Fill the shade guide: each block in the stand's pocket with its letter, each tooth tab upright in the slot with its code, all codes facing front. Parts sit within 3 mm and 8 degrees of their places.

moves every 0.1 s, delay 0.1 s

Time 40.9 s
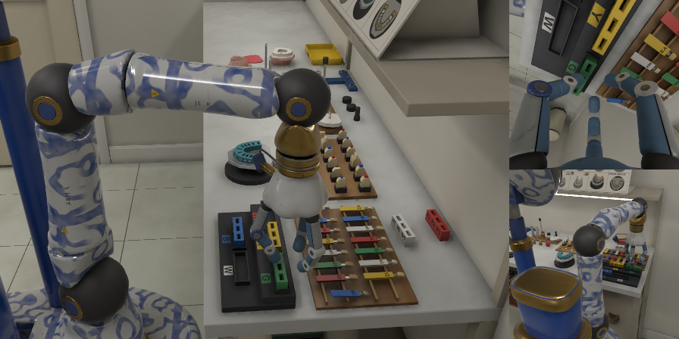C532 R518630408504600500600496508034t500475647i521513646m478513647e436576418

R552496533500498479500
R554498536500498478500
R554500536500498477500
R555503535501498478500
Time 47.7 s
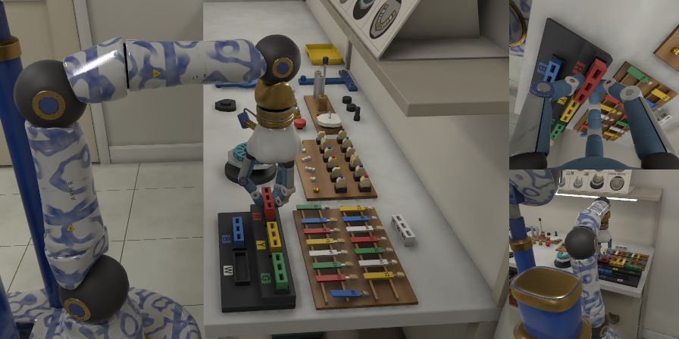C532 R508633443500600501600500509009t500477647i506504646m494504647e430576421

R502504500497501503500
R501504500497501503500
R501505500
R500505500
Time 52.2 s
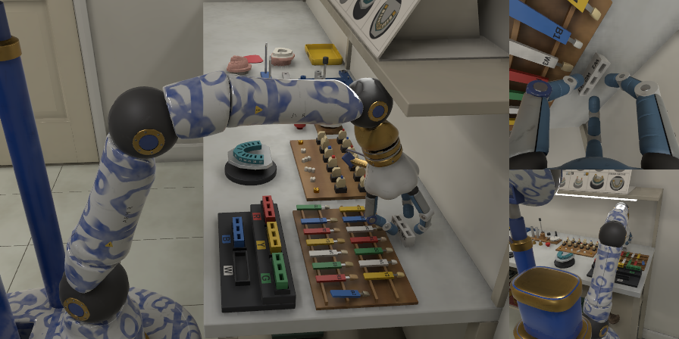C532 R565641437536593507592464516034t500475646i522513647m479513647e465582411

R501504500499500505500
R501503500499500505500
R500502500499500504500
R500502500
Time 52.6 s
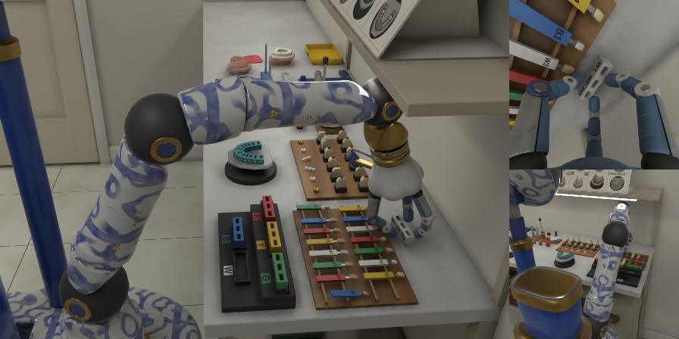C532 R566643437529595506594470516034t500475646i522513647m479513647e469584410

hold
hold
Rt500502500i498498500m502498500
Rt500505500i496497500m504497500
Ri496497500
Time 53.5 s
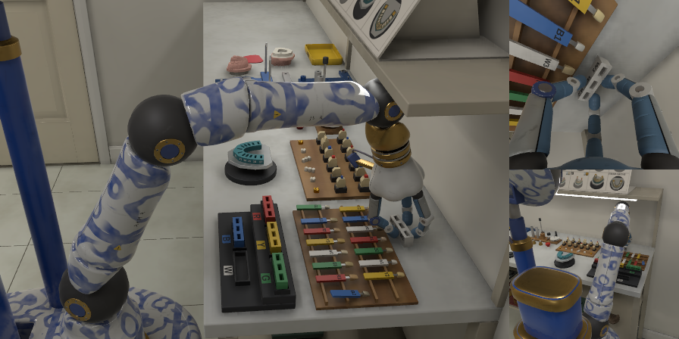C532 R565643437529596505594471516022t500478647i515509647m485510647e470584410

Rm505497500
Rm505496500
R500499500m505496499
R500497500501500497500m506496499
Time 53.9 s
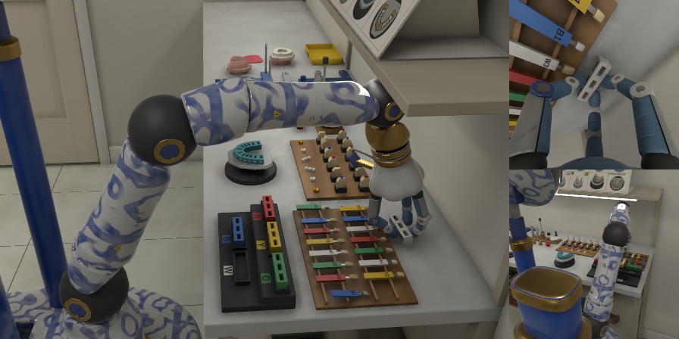C532 R565643437529596505594471516020t500478647i516510646m489507648e470584410

R499495500501500494500t500502499m502498498
R498493499501500492500t500506497i495497498m506496496
R498492500502500490500t500510496i491494496m509493494
R498489500503500488500t500512495i489493494m511492493
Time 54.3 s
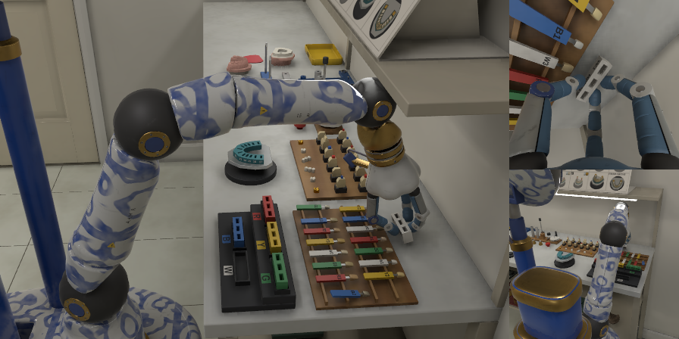C532 R566640437540592507590460515015t500479646i513508645m493507646e462581411

R496487499502500488500i493495496m509491494
R490486496502500491500i497497499m506490495
R480485493m505489495
R468484488500501503500i498497499m504489495
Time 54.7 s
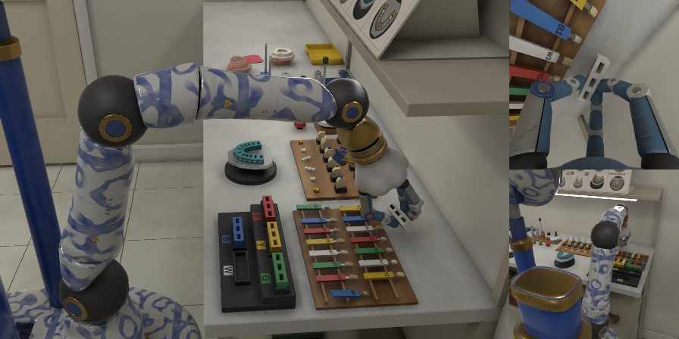C532 R561635436551586510584448514011t500479646i510506644m495507645e450577414

R458484484498502509500
R453485482498502512500m504488495
R451486481498501513500
R451488480498501513500i499497499m503487496
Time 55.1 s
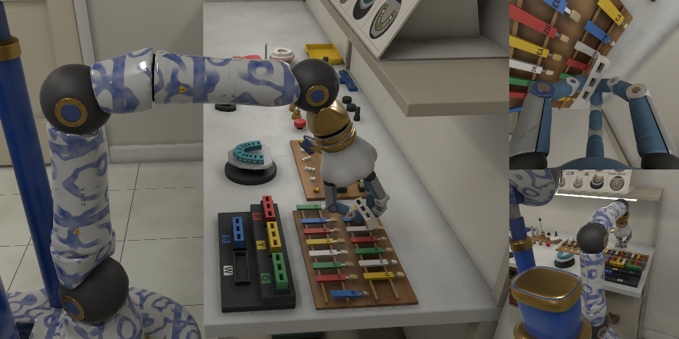C532 R542628429539592507591460513011t500479646i510506644m495506645e437576419

R450490480498502513500
R450493480498502514500
R450496480498502514500
R451503480498502514500
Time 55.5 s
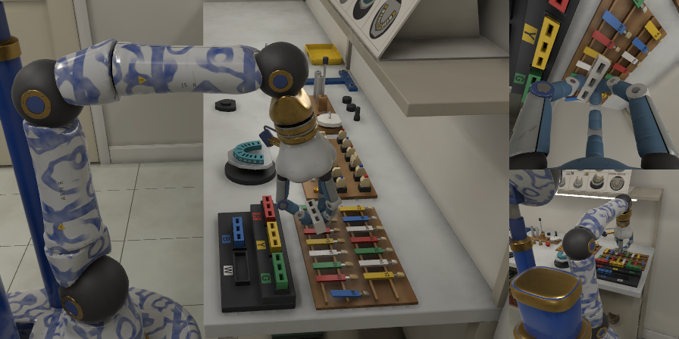C532 R521625420523597504596476512011t500479647i509506644m494506646e426576424

R451509480498502514500e483503512
R456516481498501514500i500497499
R462521484498501512500
R472521488499501510500
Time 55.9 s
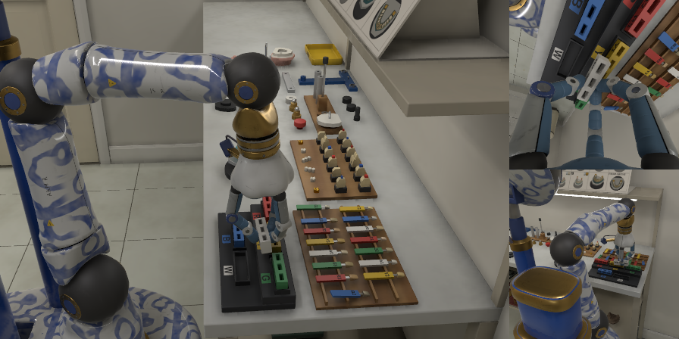C532 R502632413507600502599493510011t500479647i510506644m494506646e419578429

R481518492499501507500i501496500
R491511495
R497504498499500502500
hold
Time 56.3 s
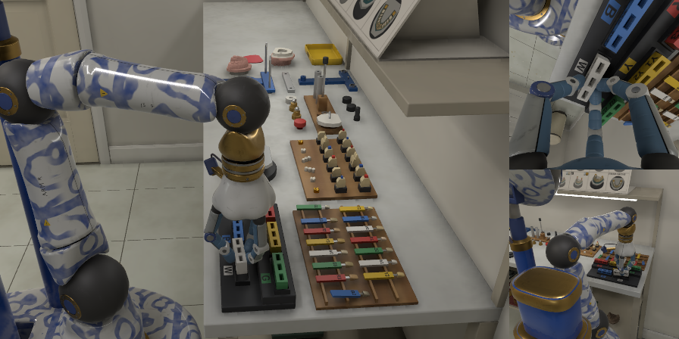C532 R496637411501600501600499509011t500478647i510506644m495505646e417578429

R500499500500500501500
R500499500
hold
R501501499502502500500
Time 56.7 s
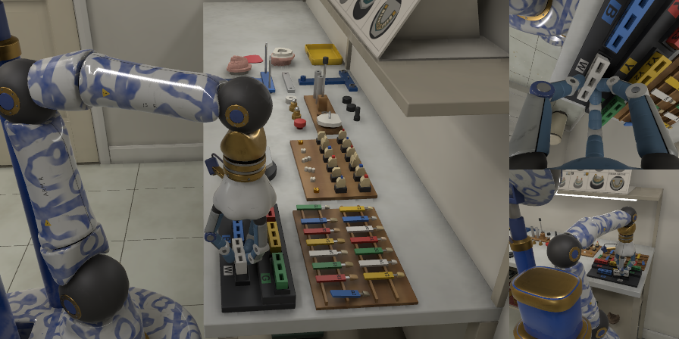C532 R497637411500600501600500509011t500478647i510506644m495505646e418578429

R501503498504503501500
R502504498504504501500
R502503498504504501500t500513494i502496499
R501504498
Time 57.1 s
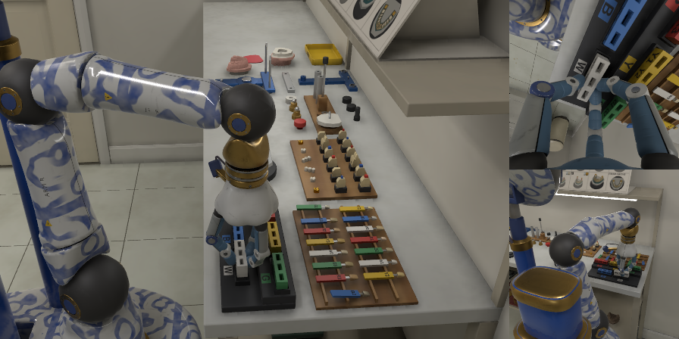C532 R497638410499600506600501504011t500478647i510505644m495505646e420578428

R500505499
R500505501
R500504500
R500502500
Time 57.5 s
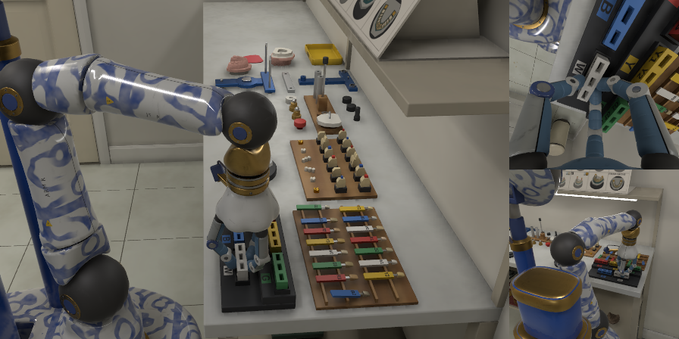C532 R497640410499600507600501504011t500478647i511505644m495505646e420577427

hold
hold
R499500500t500507497i501498500m502495498
Rt500499500i499500500m501500500
R499500500i501500500m499500500
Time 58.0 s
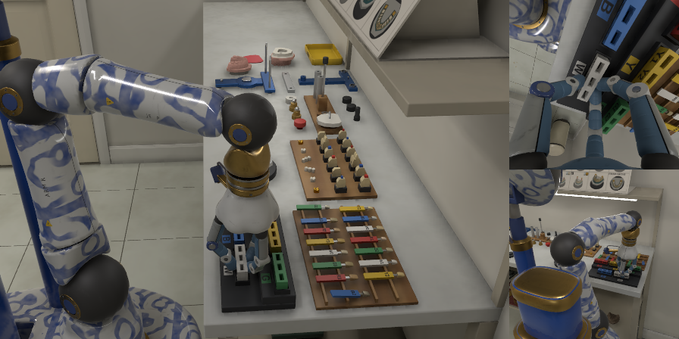C532 R497640410499600507600501504012t500478647i511505644m495506646e420578428

R499500500t500499500i502501500m498500500
Rt500498500i503501500m497500500
R499500500t500498500i504501500m496501500
Rt500496499i503501500m495501500
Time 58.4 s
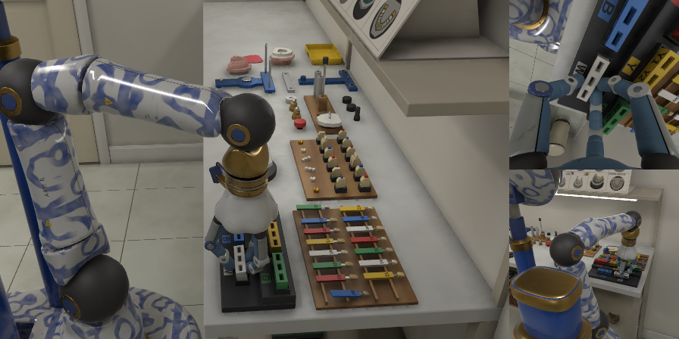C532 R497640410499600507600501504016t500475647i513507644m493507646e419578428

Rt500498500m495501500
Rt500501500m496501500
Rt500503500
Rt500503500m501500500
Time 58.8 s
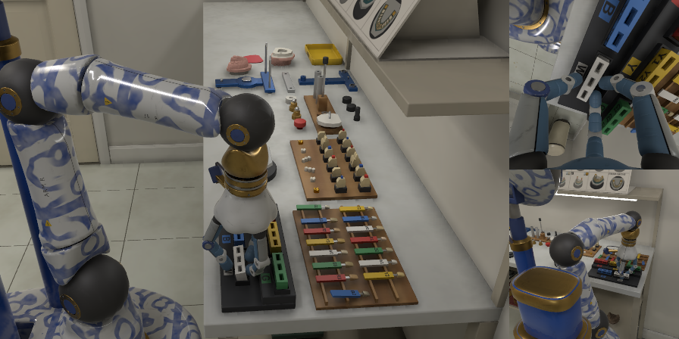C532 R497641410499600507600501504022t500474647i515507644m489509646e419578428

Rt500502500
Rt500499500i503502501m498501500
Ri505503502m491504501
Ri505504502m490504501
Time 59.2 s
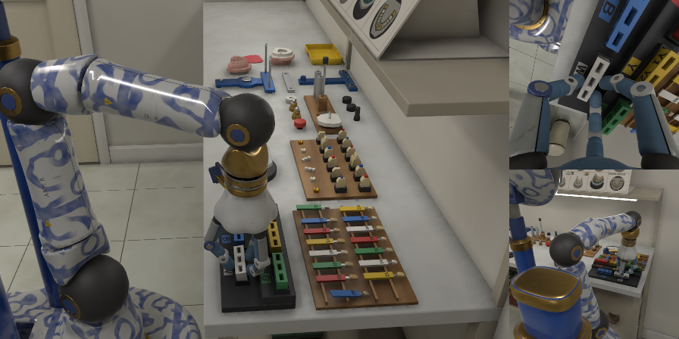C532 R497641410499600507600501504022t500476647i516508644m488509646e419578428

Ri504503502m491503501
Ri503502501m493502501
Ri502502501m494502501
Rm497501500
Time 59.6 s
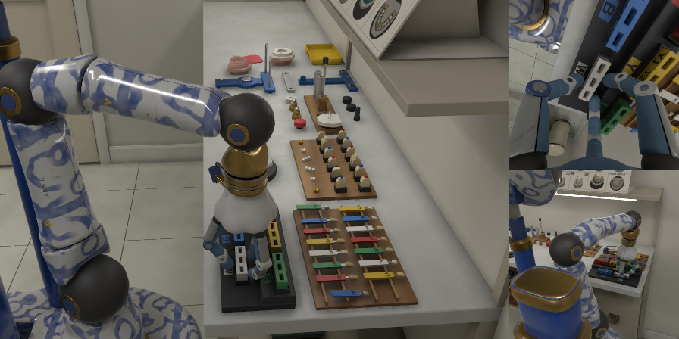C532 R497640410499600507600501504033t500475647i521512646m479512646e419578428

Rm499500500
Rm501500500
Ri501501500
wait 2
R500497500
R500493500e501494501
R500489500e501488501
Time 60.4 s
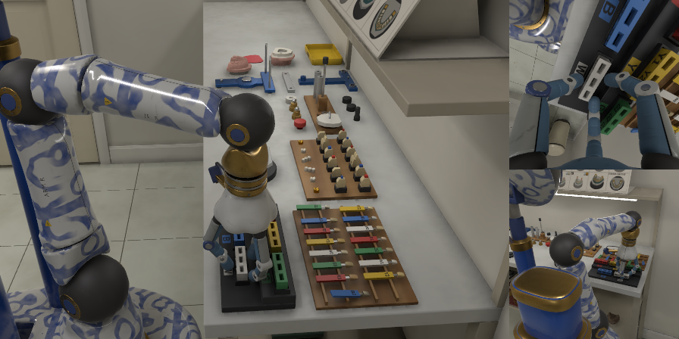C532 R496640410499600507600501504035t500475647i522512646m478513647e419577428

R500485500e501482500
R500480500e501480500
R500476499e501478500
R500472500e500478500
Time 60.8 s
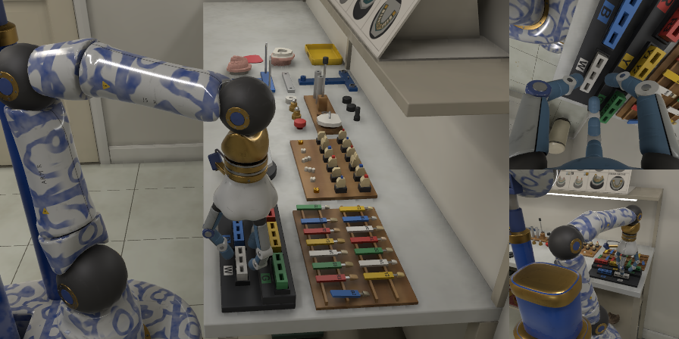C532 R497632410499600507600501504035t500475647i522513646m478513647e419569428

R500473500e500478500
R500478500e501479500
R500480500e501479500
R500479500e500479499
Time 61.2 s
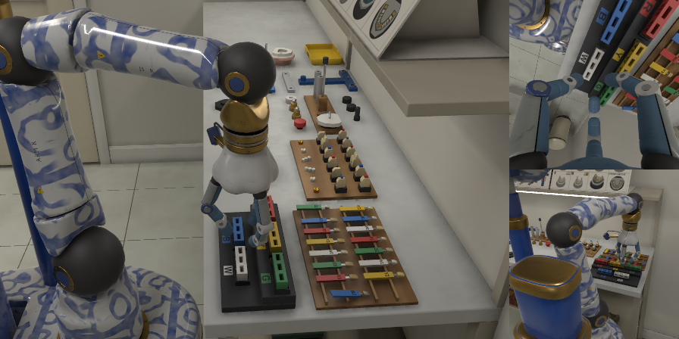C532 R497622410499600507600501504035t500475647i522513646m478513647e419560428

R500479500e500479499
R500480500e500479500
R500480500e501479500
R500480500e500479500
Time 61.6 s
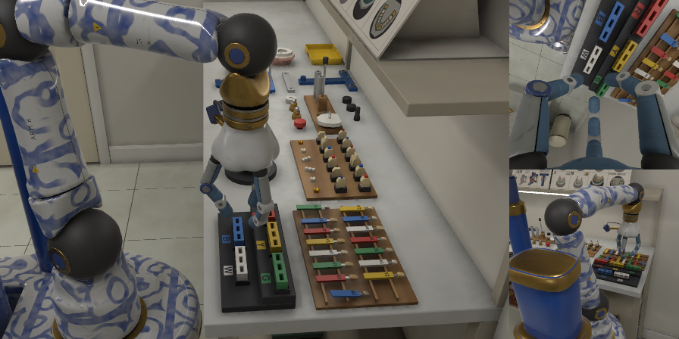C532 R497613410499600507600501504035t500475647i522513646m478513647e419551428

R500478500e500479500
R499479500e500479500
R500479500e500479500
R500479500e501479500
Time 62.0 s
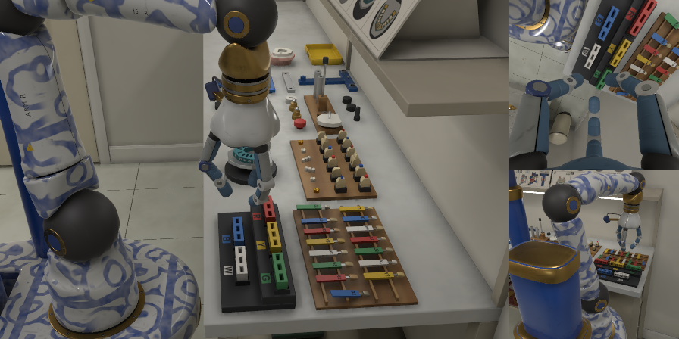C532 R496604410499600507600501504035t500475647i522513646m478513647e419542428

R500479500e501479500
R500479500e501479500
R500479499e501479500
R500479500e501479500
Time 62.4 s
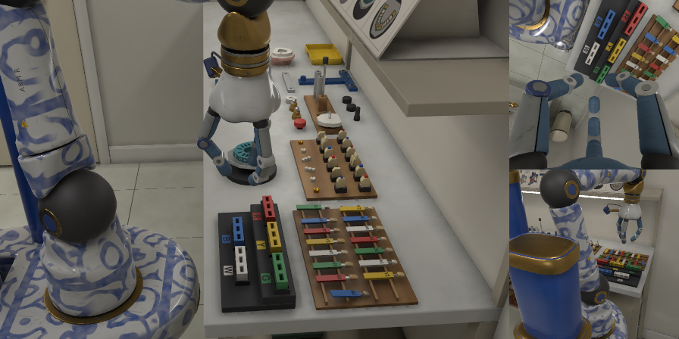C532 R497595410499600507600501504035t500475647i522513646m478513647e419533428

R500479500e500479500
R500479500e500479499
R500479500e500479499
R500479500e501479500
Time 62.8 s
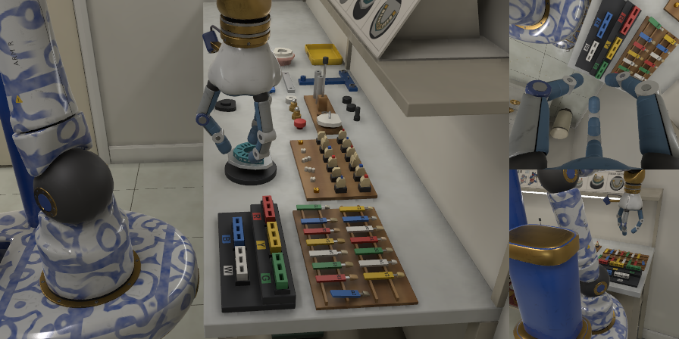C532 R496586410499600507600501504035t500475647i522513646m478513647e419524428

R500480500e501479500
R500482500e500479500
R500486500e500480500
R500491500e501486500
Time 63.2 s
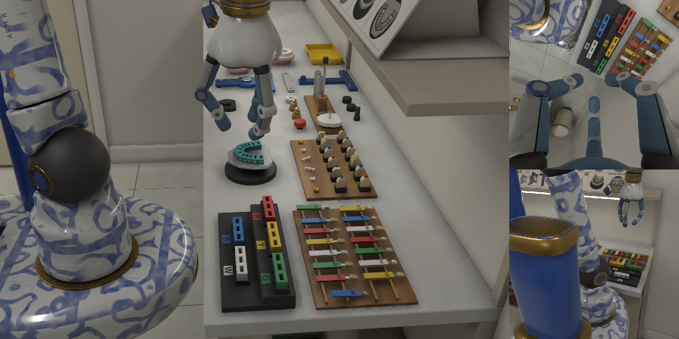C532 R497578410499600507600501504035t500475647i522513646m478513647e419515428

hold
R500498500
hold
hold
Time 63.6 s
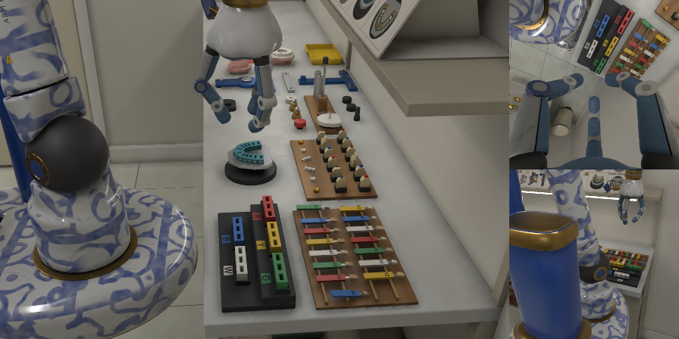C532 R496576410499600507600501504035t500475647i522513646m478513647e419513428

hold
B500501501
B500504501
B500509500
B499515500
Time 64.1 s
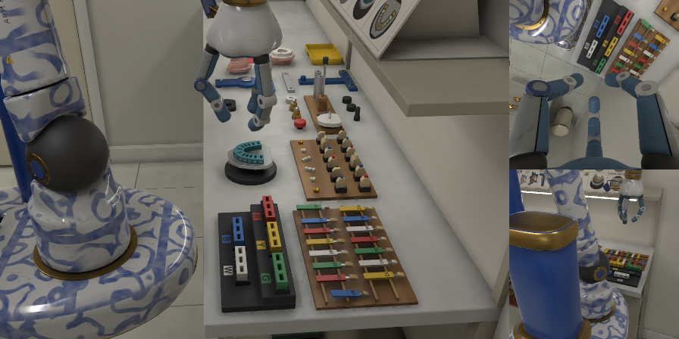C532 R496576411499600507600501504035t500475647i522513646m478513647e419513430

B499521501
B499526501
B498530501
B498534501
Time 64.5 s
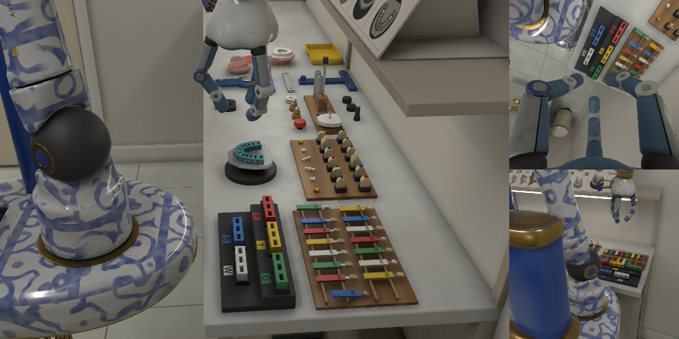C532 R496576421499600507600501504035t500475647i522513646m478513647e418513440

B498538501
B498542502
B497545502
B497548502
